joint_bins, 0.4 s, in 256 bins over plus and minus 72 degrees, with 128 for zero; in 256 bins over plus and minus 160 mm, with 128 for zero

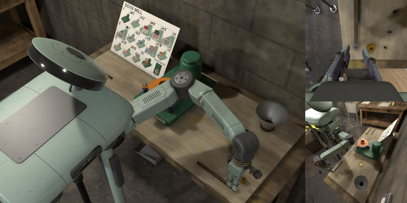R joints 20 106 89 96 75 90 -20, 410 -489 85, 1 1 -100, 99 -12 1, 36. Torso joints 589. Base. Camera -312 -705 1285, 53 45 -72, 61 -79 -5

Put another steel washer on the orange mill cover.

128 127 129 128 129 127 128 76 128 128 128 128
